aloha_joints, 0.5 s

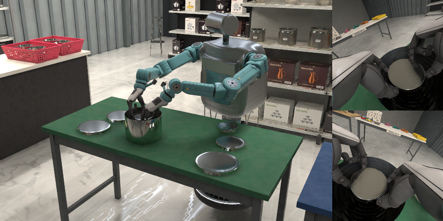R joints 83 6 -57 49 50 -58 44, 726 -21 116, 0 39 -92, 100 -1 0, 33, tips 13 13 124, 14 78 125, 6 44 65. L joints 84 14 -60 55 56 -58 42, 726 71 120, 0 -39 -92, -100 0 0, 34, tips 14 -13 124, 14 -79 125, 6 -45 66. Torso joints 236. Base. Camera 1690 1415 803, -58 -73 -36, -78 63 -1
[1.463, 0.249, -1.048, 0.953, 0.983, -1.009, 0.738, 0.35, 0.014, -0.013, 0.124, 0.014, -0.079, 0.125, 0.006, -0.045, 0.066, 1.454, 0.105, -0.996, 0.859, 0.868, -1.016, 0.773, 0.35, 0.013, 0.013, 0.124, 0.014, 0.078, 0.125, 0.006, 0.044, 0.065, 0.236, 0.000, 0.000, 0.000]

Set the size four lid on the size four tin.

[1.456, 0.242, -1.052, 0.964, 0.973, -1.005, 0.757, 0.19, 0.018, -0.018, 0.124, 0.016, -0.074, 0.125, 0.006, -0.045, 0.066, 1.448, 0.118, -0.996, 0.891, 0.866, -1.022, 0.787, 0.19, 0.017, 0.018, 0.124, 0.016, 0.073, 0.125, 0.006, 0.044, 0.065, 0.235, 0.000, 0.000, 0.000]
